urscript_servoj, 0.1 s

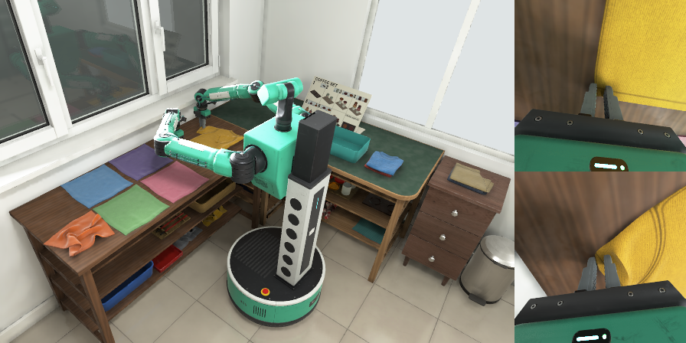R joints 97 13 -124 44 -61 73 -65, 800 -188 774, 1 0 -100, -100 1 -1, 14. L joints 88 17 -96 64 91 -83 -43, 727 92 774, 0 -1 -100, -100 -1 0, 13. Torso joints 480. Base. Camera -759 1210 1963, 49 -63 -60, -76 -64 5
servoj([1.6983, 0.2222, -2.1641, 0.7638, -1.0620, 1.2782, -1.1314]) # right
rq_move(224) # right
servoj([1.5395, 0.2970, -1.6702, 1.1177, 1.5922, -1.4541, -0.7438]) # left
rq_move(224) # left
set_torso([0.480])
set_base([0.000, 0.000, 0.0000])

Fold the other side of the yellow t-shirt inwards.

servoj([1.6999, 0.2284, -2.1664, 0.7831, -1.0653, 1.2715, -1.1211]) # right
rq_move(233) # right
servoj([1.5361, 0.3027, -1.6712, 1.1301, 1.5895, -1.4504, -0.7370]) # left
rq_move(233) # left
